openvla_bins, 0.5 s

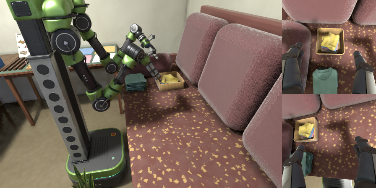R 86 -156 1083, 60 51 62, 19 67 -72, 126, tips 0 -75 145, 12 74 147, -12 74 146. L 113 -315 1327, 64 59 49, 9 57 -81, 126, tips 0 75 146, 12 -74 146, -12 -74 147. Base. Camera 1454, -5 -84 -55

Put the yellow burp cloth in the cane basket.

done
